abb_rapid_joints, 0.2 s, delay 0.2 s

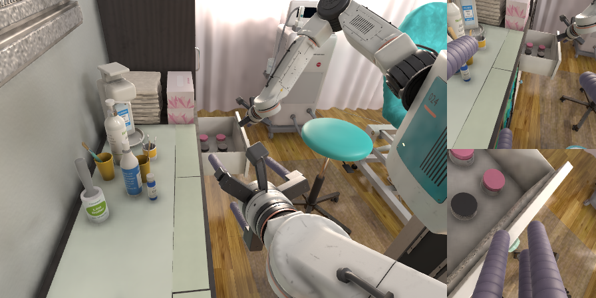R joints 133 62 3 119 20 78 34, 486 -570 187, 26 -62 -74, 17 -72 67, 24. L joints 142 64 28 128 19 -23 103, 530 90 464, 29 -89 -34, -86 -40 32, 116. Torso joints 713. Camera 558 468 814, 1 -80 -60, -100 -6 6
T_ROB_R: MoveAbsJ [133.0,62.1,3.0,118.8,19.5,77.9,33.9], vmax, fine, tool0;
T_ROB_R: g_MoveTo 23.7;
T_ROB_L: MoveAbsJ [141.6,64.1,27.8,128.0,18.8,-22.9,103.3], vmax, fine, tool0;
T_ROB_L: g_MoveTo 116.0;
Set_torso [713.3];

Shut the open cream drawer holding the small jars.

T_ROB_R: MoveAbsJ [138.1,71.2,-10.3,123.7,1.6,71.5,39.0], vmax, fine, tool0;
T_ROB_L: MoveAbsJ [141.4,64.0,27.9,127.9,18.9,-22.8,103.2], vmax, fine, tool0;
